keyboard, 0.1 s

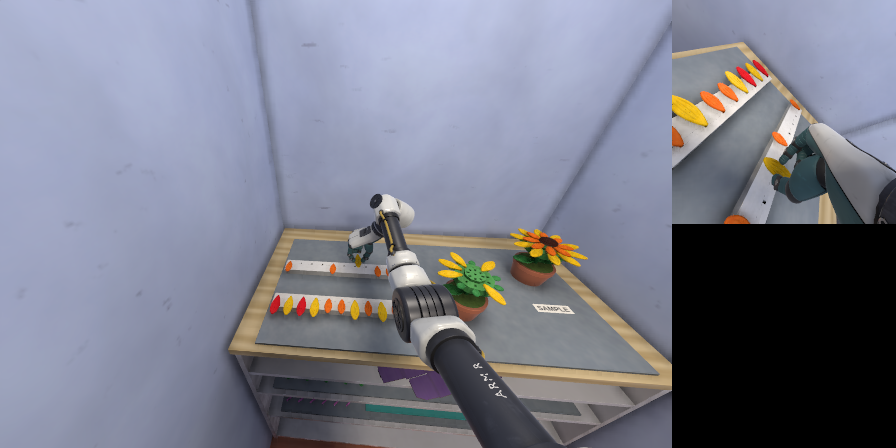R 81 530 587, 0 99 14, -100 -1 5, 7, tips 15 32 124, 15 63 125, 7 44 67, -10 41 60, -21 41 54. Base. Head -10 31. Camera 626, 0 55 84, 100 -1 0

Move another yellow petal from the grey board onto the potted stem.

> d12 r9 w5 e6 x7
